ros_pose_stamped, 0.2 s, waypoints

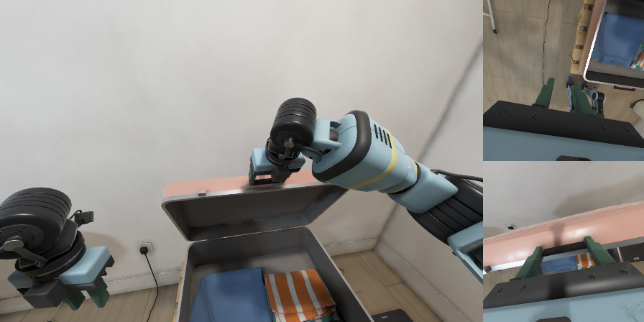R 591 -142 548, 52 1 -85, 2 -100 0, 80. L 428 253 413, 0 2 -100, -6 -100 -2, 36. Base. Head -9 26. Camera 222 -14 792, 89 -13 -44, -15 -99 0
right_pose: {position: {x: 0.5910, y: -0.1423, z: 0.5482}, orientation: {x: -0.962, y: -0.007, z: -0.272, w: 0.002}}
right_gripper: {position: 0.0800}
left_pose: {position: {x: 0.4275, y: 0.2533, z: 0.4133}, orientation: {x: -0.999, y: 0.032, z: 0.001, w: 0.009}}
left_gripper: {position: 0.0356}
base: {forward: 0.0000, left: 0.0000, turn_left: 0.000}
head: {pan: -0.150, tilt: 0.452}

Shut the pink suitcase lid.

right_pose: {position: {x: 0.5625, y: -0.1429, z: 0.5347}, orientation: {x: -0.972, y: -0.008, z: -0.234, w: -0.001}}
right_gripper: {position: 0.0697}
left_pose: {position: {x: 0.4274, y: 0.2534, z: 0.4137}, orientation: {x: -0.999, y: 0.032, z: 0.000, w: 0.009}}
base: {forward: -0.0002, left: 0.0000, turn_left: 0.000}
head: {pan: -0.147, tilt: 0.453}
